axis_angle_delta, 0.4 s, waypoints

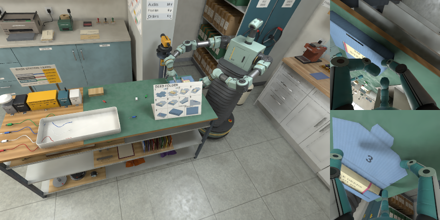R 542 -374 28, -19 24 -95, -36 -92 -15, 128, tips 0 -99 137, 40 23 146, -62 36 147. L 404 -142 41, 27 -43 -86, -46 73 -51, 11, tips 0 -2 145, 17 -9 108, -16 -10 108. Base. Camera 1660 519 1162, -51 -43 -74, -72 69 10

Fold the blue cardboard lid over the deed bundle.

right position: -0.4 0.4 0.5; rotation: 0.63 0.77 -0.12 0.5; gripper: 11.6; thumb: 0.0 0.0 -0.1; index: -0.4 -0.3 0.1; middle: 0.0 0.0 0.0
left position: -0.1 -0.1 -0.7; rotation: 0.56 0.81 0.16 0.6; gripper: 1.6; thumb: 0.0 1.2 0.6; index: 0.0 0.0 0.0; middle: 0.0 0.0 0.0
base: 0.0 0.0 0.0
